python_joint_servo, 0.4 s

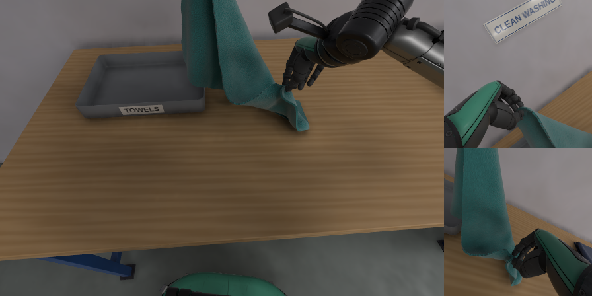R joints 73 46 -60 117 44 -82 67, 545 -103 150, 8 16 -98, 100 -6 7, 0, tips 15 40 123, 22 56 126, 4 53 124, -13 51 122, -28 53 109. L joints 91 35 -49 102 42 -80 50, 629 92 386, 46 -18 -87, -88 3 -47, 1, tips 15 -41 122, 21 -58 125, 4 -57 124, -12 -52 121, -27 -54 109. Torso joints 211. Base. Head 5 45. Camera 150 7 449, 58 6 -81, 9 -100 -1
right.servo_j([1.275, 0.806, -1.043, 2.042, 0.769, -1.437, 1.178])
right.gripper.move(0.000)
right.move_thumb(0.015, 0.040, 0.123)
right.move_index(0.022, 0.056, 0.126)
right.move_middle(0.004, 0.053, 0.124)
right.move_ring(-0.013, 0.051, 0.122)
right.move_little(-0.028, 0.053, 0.109)
left.servo_j([1.592, 0.610, -0.859, 1.779, 0.726, -1.392, 0.881])
left.gripper.move(0.001)
left.move_thumb(0.015, -0.041, 0.122)
left.move_index(0.021, -0.058, 0.125)
left.move_middle(0.004, -0.057, 0.124)
left.move_ring(-0.012, -0.052, 0.121)
left.move_little(-0.027, -0.054, 0.109)
torso.move(0.211)
base.move(0.000, 0.000, 0.000)
head.move(0.088, 0.787)

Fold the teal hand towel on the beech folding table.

right.servo_j([1.280, 0.945, -0.910, 2.060, 0.999, -1.322, 0.979])
right.move_thumb(0.016, 0.050, 0.119)
right.move_index(0.020, 0.049, 0.123)
right.move_middle(0.004, 0.054, 0.124)
right.move_ring(-0.013, 0.052, 0.122)
left.servo_j([1.551, 0.725, -0.761, 1.870, 0.898, -1.418, 0.856])
left.gripper.move(0.000)
left.move_thumb(0.017, -0.049, 0.119)
left.move_index(0.020, -0.051, 0.123)
left.move_middle(0.004, -0.054, 0.123)
head.move(0.089, 0.784)
